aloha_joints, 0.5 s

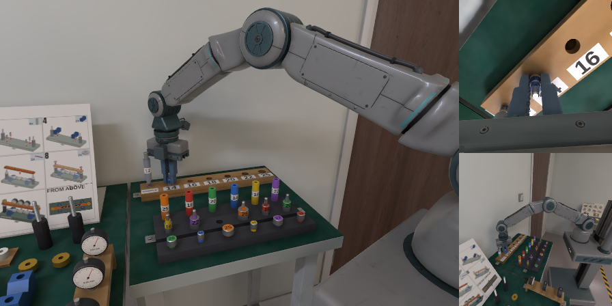R joints -15 62 2 60 -1 58 74, 704 182 34, 0 0 -100, -85 -53 0, 12. Torso joints 518. Base. Camera 12 471 392, 76 -55 -35, -59 -81 1
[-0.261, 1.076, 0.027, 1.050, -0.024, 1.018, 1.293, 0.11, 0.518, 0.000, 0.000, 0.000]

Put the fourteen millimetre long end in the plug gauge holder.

[-0.261, 1.077, 0.027, 1.050, -0.024, 1.016, 1.294, 0.31, 0.518, 0.000, 0.000, 0.000]
